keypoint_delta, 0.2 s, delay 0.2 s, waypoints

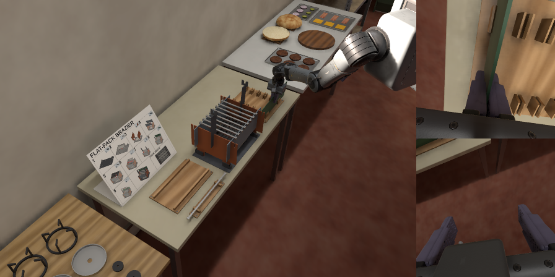R 743 1100 1638, -28 92 27, 69 0 72, 94. L 383 1315 1692, -5 100 3, -83 -6 55, 7. Base. Camera 1389, 0 69 72, 100 0 0

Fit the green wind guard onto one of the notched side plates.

R500501501501500498501500498 L500441499507500496495499504 B500500500
